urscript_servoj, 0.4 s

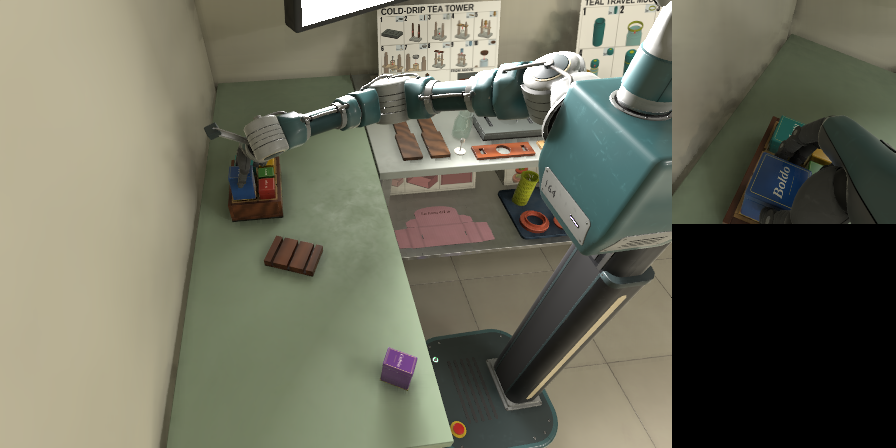R joints 58 43 -56 80 23 -99 123, 658 -358 127, 36 -3 -93, -5 -100 1, 41, tips 15 17 124, 24 74 126, 7 74 125, -10 43 56, -22 41 51. Torso joints 706. Base. Camera 544 430 787, -10 -66 -74, -99 15 0
servoj([1.0156, 0.7444, -0.9751, 1.3952, 0.3957, -1.7292, 2.1434])
rq_move(145)
set_thumb([0.015, 0.017, 0.124])
set_index([0.024, 0.074, 0.126])
set_middle([0.007, 0.074, 0.125])
set_ring([-0.010, 0.043, 0.056])
set_little([-0.022, 0.041, 0.051])
set_torso([0.706])
set_base([0.000, 0.000, 0.0000])

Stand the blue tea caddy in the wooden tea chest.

servoj([0.9991, 0.7412, -0.9762, 1.3860, 0.3867, -1.7111, 2.1514])
rq_move(185)
set_thumb([0.016, 0.030, 0.122])
set_index([0.023, 0.066, 0.124])
set_middle([0.006, 0.068, 0.124])
set_ring([-0.011, 0.042, 0.056])
set_little([-0.021, 0.041, 0.052])
